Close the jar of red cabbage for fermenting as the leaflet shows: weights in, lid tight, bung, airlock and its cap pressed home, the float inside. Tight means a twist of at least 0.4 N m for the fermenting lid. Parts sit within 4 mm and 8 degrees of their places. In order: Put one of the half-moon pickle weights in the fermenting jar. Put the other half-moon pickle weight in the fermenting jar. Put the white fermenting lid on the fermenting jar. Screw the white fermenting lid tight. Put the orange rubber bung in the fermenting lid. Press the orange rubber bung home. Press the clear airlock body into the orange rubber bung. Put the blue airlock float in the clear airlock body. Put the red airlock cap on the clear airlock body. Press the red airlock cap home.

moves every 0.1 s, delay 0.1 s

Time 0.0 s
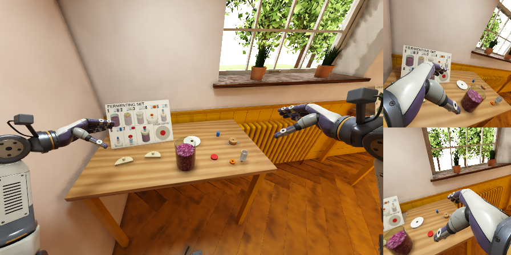C532 R574556343443562555548471583096t515488623i521606624m504606625r487607622l472604602e624605268 L421573350581550530522522405096t515512623i521394624m504394625r487393622l472396602e398621264 E491533

hold
B502500496
B508500485
B515500471
B522501457
B529502445
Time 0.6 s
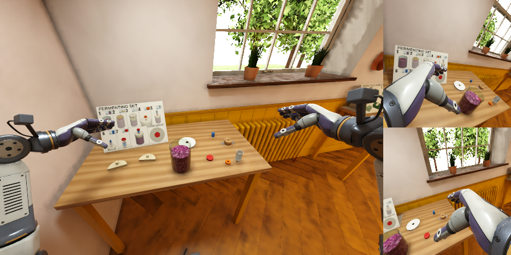C532 R574556343443562555548470583096t515488623i521606624m504606625r487607622l472604602e623605269 L421573351581550530522522405096t515512623i521394624m504394625r487393622l472396602e398621261 E491533

B534502435
B537504429
B538507426
B537509427
B535510430
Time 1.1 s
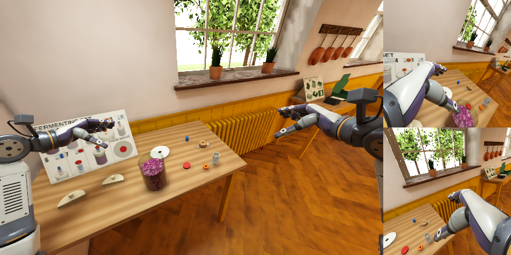C532 R574556342443562555548471583096t515488623i521606624m504606625r487607622l472604602e623605269 L421573350581550530522522405096t515512623i521394624m504394625r487393622l472396602e398621259 E491533

B531511437
B525511447
B518509459
B512506472
B506503487
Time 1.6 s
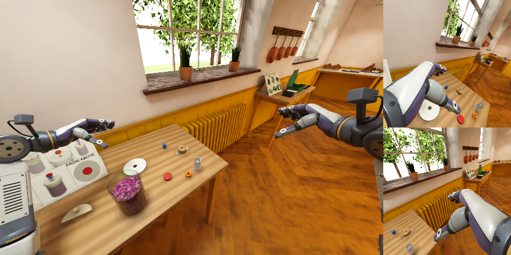C532 R574556342443562555548471583096t515488623i521606624m504606625r487607622l472604602e624605268 L421574350581550530522522405096t515512623i521394624m504394625r487393622l472396602e398621261 E491533

hold
hold
hold
hold
hold
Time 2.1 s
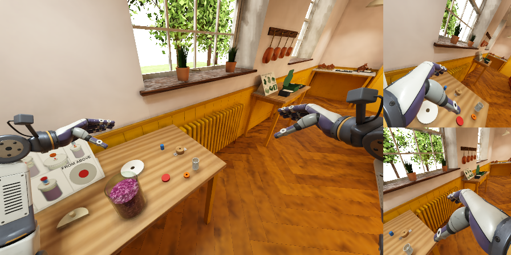C532 R574556343443562555548470583096t515488623i521606624m504606625r487607622l472604602e624605268 L421573350581550530522522405096t515512623i521394624m504394625r487393622l472396602e398621264 E491533

E505501
E525507
E557515
E590523
E614529
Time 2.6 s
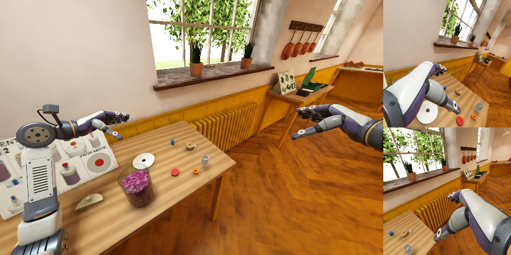C534 R589555332451562562559471575096t515488623i521606624m504606625r487607622l472604602e628604251 L438573360584550519508522403096t515512623i521394624m504394625r487393622l472396602e404620278 E499535

E623532
E615530
E589523
E554514
hold
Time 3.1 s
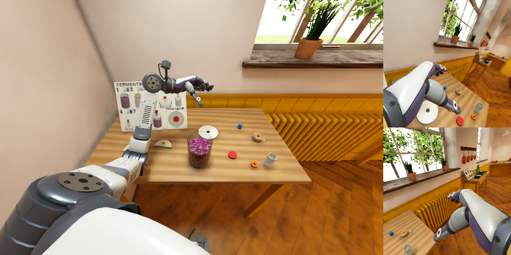C543 R631552267494562578591471531096t515488623i521606624m504606625r487607622l472604602e619601178 L521569374581550469454522414096t515512623i521394624m504394625r487393622l472396602e447617324 E532543

hold
hold
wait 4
Lr500503501
Li501500500m501500500r500525500l501510505
Li502500500m502500500r501555484l504540505
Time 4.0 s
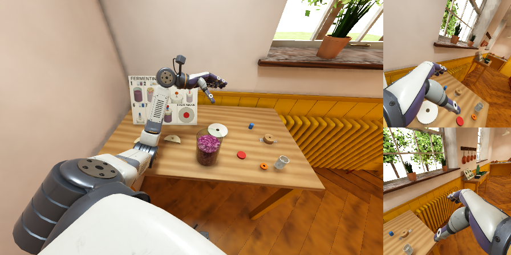C544 R633552260498562579592471526096t515488623i521606624m504606625r487607622l472604602e616601172 L529569373579550465449522417096t515512623i521394624m504394625r487394622l472396602e452617327 E536544

Li502500500r502558458l507562483
Lr502537446l506551456
Lr501512463l503523457
Lr501501485l500502474
Lr501500496l500500494
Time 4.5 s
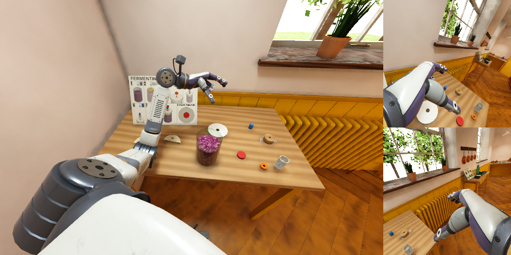C544 R633552260498562579592471526096t515488623i521606624m504606625r487607622l472604602e616601172 L529569373579550465449522417096t515512623i523394624m506394625r489460570l479462569e452617327 E536544

L499501500500501501500t500494501i500509501m500507500l500500496
L495505500501504503500t500488501i500515501m500512500r500500499
L490510501502507505500t500486501i501514500m500512500
L484516502504511507500t500487500i501511500m500512500
L480520501505514509500t500487500i500512500m500512500
